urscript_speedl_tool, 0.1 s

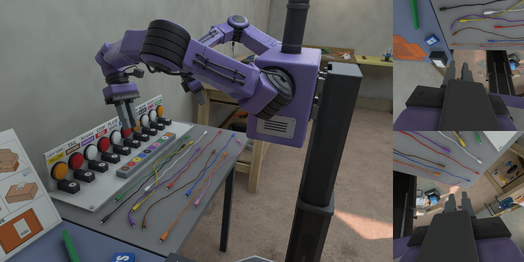R 34 384 1218, 37 86 35, -37 -21 91, 18. L -187 349 841, 31 88 -37, 65 8 75, 18. Base. Camera 634, 2 40 92, 100 -4 0

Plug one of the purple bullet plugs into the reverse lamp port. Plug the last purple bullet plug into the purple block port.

speedl(in_tool([0.129, -0.054, 0.137, -0.34, -0.30, -0.58]), a=5) # right
rq_move(207) # right
speedl(in_tool([0.087, -0.036, 0.211, 0.15, -0.37, 0.20]), a=5) # left
rq_move(206) # left
set_base([0.000, 0.000, 0.00])
